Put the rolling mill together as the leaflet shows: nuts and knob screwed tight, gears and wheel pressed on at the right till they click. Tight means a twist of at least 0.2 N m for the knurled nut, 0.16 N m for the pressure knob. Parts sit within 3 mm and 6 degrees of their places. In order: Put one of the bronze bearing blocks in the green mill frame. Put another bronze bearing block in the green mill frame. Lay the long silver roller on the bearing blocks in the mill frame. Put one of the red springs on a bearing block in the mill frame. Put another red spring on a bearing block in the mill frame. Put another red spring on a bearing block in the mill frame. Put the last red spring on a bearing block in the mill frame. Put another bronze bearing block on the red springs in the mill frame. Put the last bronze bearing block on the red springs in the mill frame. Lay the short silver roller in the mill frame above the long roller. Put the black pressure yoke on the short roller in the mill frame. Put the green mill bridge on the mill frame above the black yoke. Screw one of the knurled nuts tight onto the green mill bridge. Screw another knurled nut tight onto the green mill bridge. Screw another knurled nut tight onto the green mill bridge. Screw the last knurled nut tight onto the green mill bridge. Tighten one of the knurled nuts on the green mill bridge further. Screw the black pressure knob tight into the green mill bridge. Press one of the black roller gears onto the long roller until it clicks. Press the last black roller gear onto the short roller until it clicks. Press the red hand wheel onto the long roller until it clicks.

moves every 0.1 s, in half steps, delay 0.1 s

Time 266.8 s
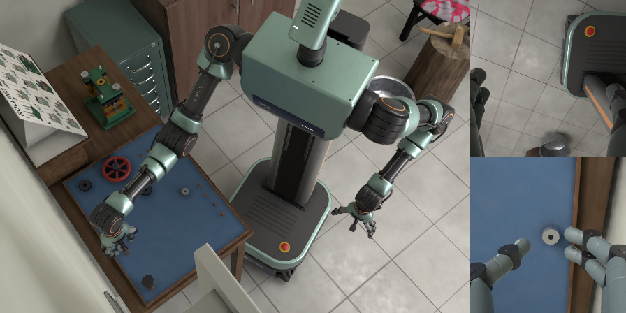C562 R422893375500600500422501437037t500472645i512526646m488526646e466838441 L617933410500600500414500552126t500575645i512426647m488426647e659828459

hold
hold
hold
hold
R493512509500502500500
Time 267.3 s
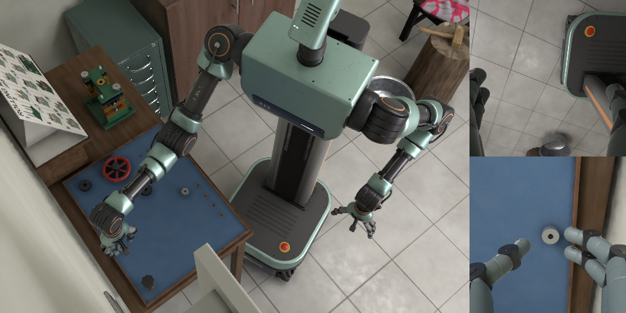C562 R421893375501600500422501437037t500472645i512526646m488526646e466837441 L617933410500600500414500552126t500575645i512426647m488426647e659828459

R488528513
R491538511498502500500
R495542506
R500534502
R502522500
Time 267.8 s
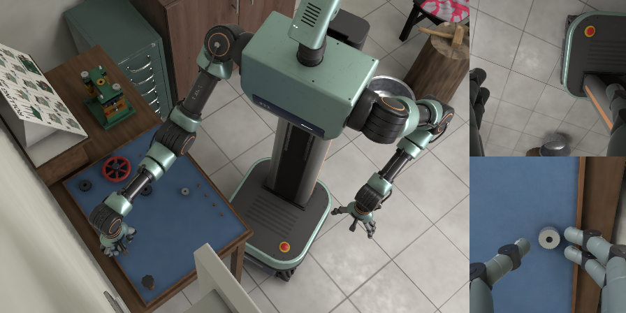C562 R419902377501600500421501438037t500472645i512526646m488526646e465838442 L617933410500600500414500552126t500575645i512426647m488426647e659828459

R502510500
hold
R500498502
Rt500504500i500496500m500497500
Rt500508500i500493500m500493500
Rt500506498i500495499m500496499
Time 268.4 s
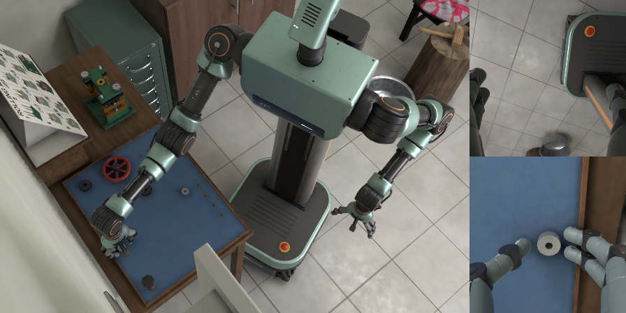C562 R419904377501600500421500438031t500476645i512523646m488524646e465837441 L617933410500600500414500552126t500575645i512426647m488426647e659828459

Rt500502500i500498500m500498500
Rt500504500i500496500m500496500
Rt500502501m500497501
Rt500503501m500496501
Rt500502500m500499500
Rt500509497i500494498m500494498
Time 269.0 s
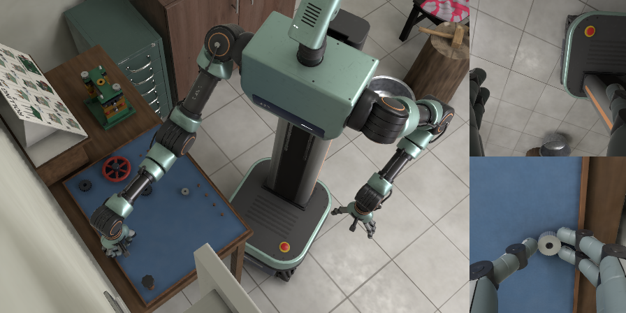C562 R419904377501600500421500438021t500481645i512518646m488519647e465837441 L617933410500600500414500552126t500575645i512426647m488426647e659828459

Rt500511495i500492497m500493497
Rt500509496
Rt500508497i500492498m500492498
R502498502
hold
hold
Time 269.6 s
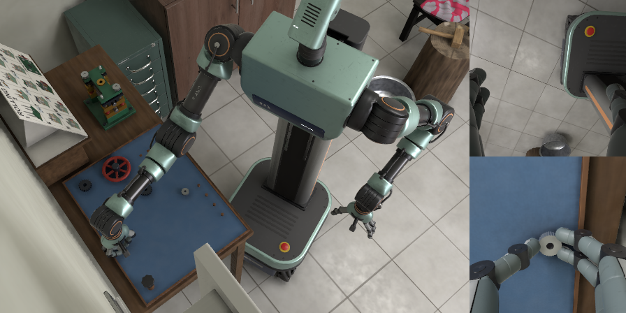C562 R420904377501600500421500438017t500483644i512516646m488517646e465837442 L617933410500600500414500552126t500575645i512426647m488426647e659828459

Rm500494498
Ri500493498
Rt500507498i500494498
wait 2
R502484502m500495498
R502468504500496500500
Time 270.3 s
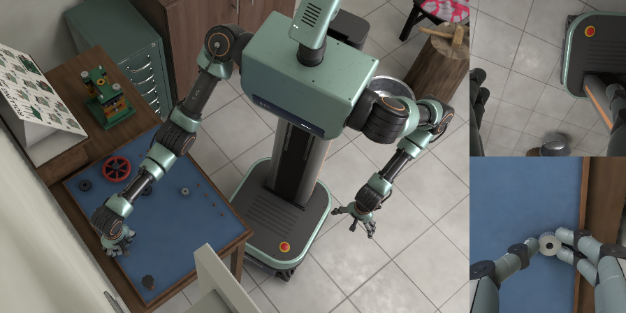C562 R420903377501600500421500438017t500483645i512516646m488517646e465838442 L617933410500600500414500552126t500575645i512426647m488426647e659828459

R494456519500478500500
R486454539500454500500
R475464560500428500500
R469476577500408500500
R466484585500398500500
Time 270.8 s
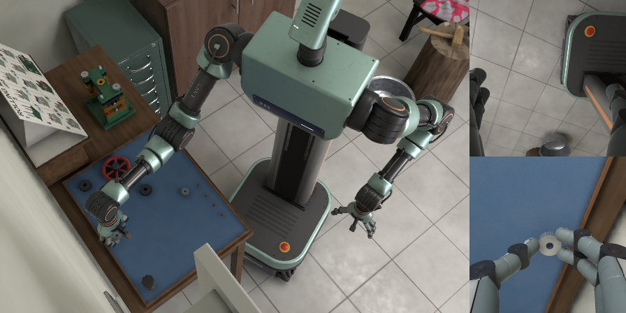C562 R416895386500600500452500412017t500483645i512516646m488517646e464841448 L617933410500600500414500552126t500575645i512426647m488426647e659828459

R466488585500396498500
R466490585500394498500
R466490583498394498500
R468492583498396500500
R468492583498398500500
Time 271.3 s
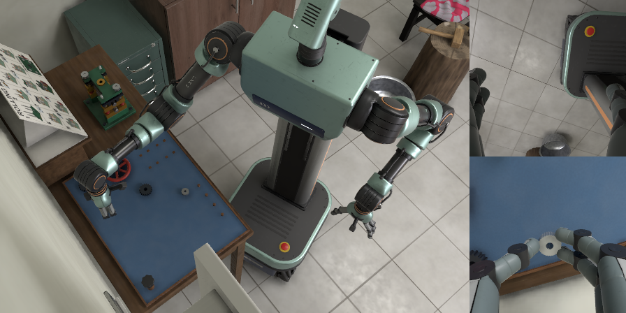C562 R406892410501600499552499415017t500483645i512516646m488517646e454844472 L617933410500600500414500552126t500575645i512426647m488426647e659828459

R468492585500394500500
R468492583498396500500
R468496583498396500500
R469500577498404498500
R477512558500426498500
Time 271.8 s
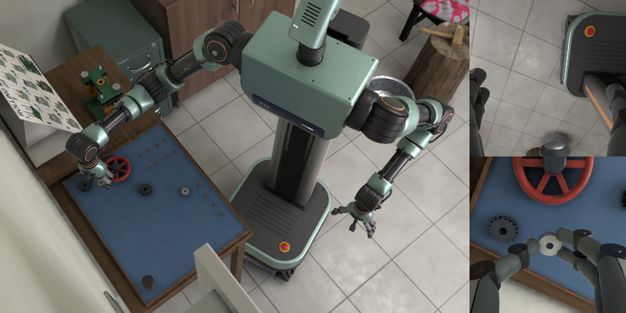C562 R397891432502600500600498492017t500483645i512516646m488517646e446838494 L617933410500600500414500552126t500575645i512426647m488426647e659828459

R488520537500454500500
R496516516500478502500
hold
R502498500
hold
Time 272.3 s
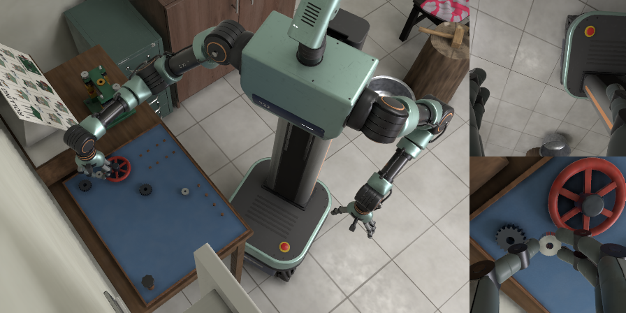C562 R395894437502600500599498513017t500483645i512516646m488517646e446837497 L617933410500600500414500552126t500575645i512426647m488426647e659828459

hold
R500490500e500492498 L502492500e500492500
R502476500e500478498 L502478500e500478500
R502462500e500464500 L502464500e500464500
R502450500e498456502 L502452500e502456500
R502440500e496452502 L502444500e508450497
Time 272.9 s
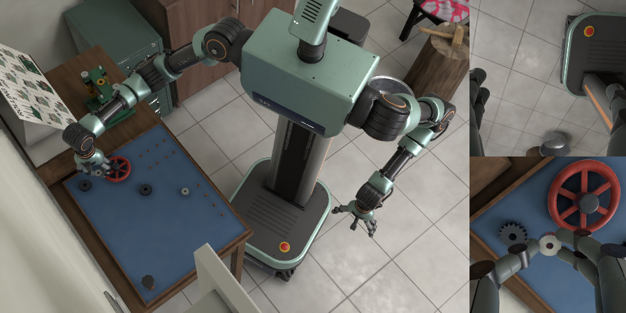C562 R395889437502600500599498513017t500483645i512516646m488517646e446830497 L617927410500600500414500552126t500575645i512426647m488426647e659822459

R502446500e496454502 L502448502e504452498
R502456502e500458500 L502458502e500458502
R502460502e500460498 L500462500e498462502
R502456500e500458500 L500458500e500458500
R502454500e500456500 L502454500e500456500
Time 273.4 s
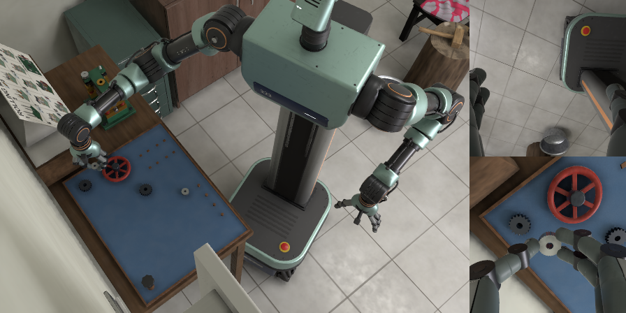C562 R395877437502600500599498513017t500483645i512516646m488517646e445821498 L617916410500600500414500552126t500575645i512426647m488426647e660812459

R502454500e500456500 L502454500e500456500
R502456500e500458498 L502458500e500458500
R502460500e500458498 L502462500e496460502
R502470500e502462496 L502472500e490466503
R502484502 L500486500
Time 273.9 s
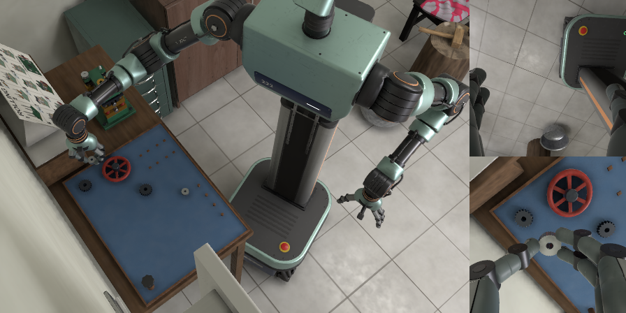C562 R395866437502600500599498513017t500483645i512516646m488517646e445809498 L617904410500600500414500552126t500575645i512426647m488426647e660800459

hold
L500498500
hold
hold
hold
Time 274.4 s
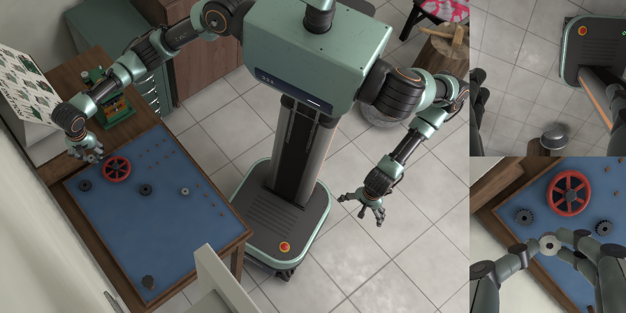C562 R395864437502600500599498513017t500483645i512516646m488517646e446807497 L617903410500600500414500552126t500575645i512426647m488426647e659798459

B498503492
B494511477
Rt500507498m500496499 B490519459
B487525446
B485529438
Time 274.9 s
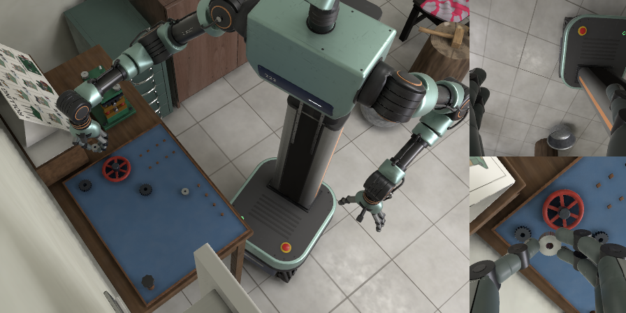C562 R398865451502600500600498505017t500483645i512516646m488517646e452807505 L617902405500600500419500559126t500575645i512426647m488426647e663798453

Rt500506498 B485529439
B487525447
Rm500496499 B490518460
Rt500505498i500495498 L496498500 B495509479
Rm500497499
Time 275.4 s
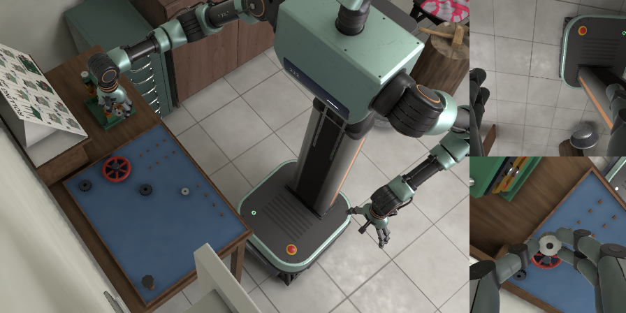C562 R414863480501600499599499486017t500483645i512516646m488517646e477807524 L620903394500600500431500573126t500575645i512426647m488426647e672798431

hold
hold
hold
Rt500507498i500494498m500495499
hold
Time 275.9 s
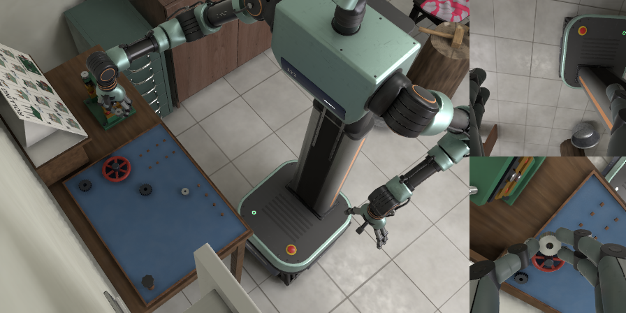C562 R413864481502600499599498486017t500483645i512516646m488517646e478807525 L618902394500600500432500573126t500575645i512426647m488426647e673798430

R502496498
hold
hold
R500496502t500505498m500497499
R499480508i500495498
